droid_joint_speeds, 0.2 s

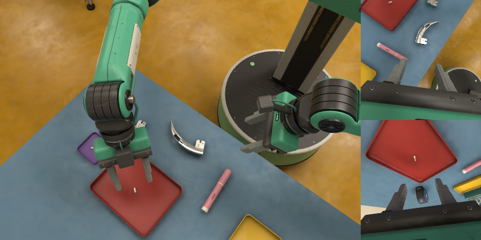R joints 73 28 -65 65 -101 69 -20, 813 -161 897, 32 40 -86, -77 64 0, 60. L joints 88 32 -86 104 -93 62 4, 595 3 956, 18 -47 -86, -93 -37 1, 60. Torso joints 568. Camera 915 35 1610, -36 -24 -90, -57 82 0

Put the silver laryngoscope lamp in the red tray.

[0.12, 0.19, 0.03, 0.49, 0.02, 0.21, 0.35, 0.45, 0.00, 0.00, 0.00, 0.00, 0.00, 0.00, 0.00, 0.45, 0.000]
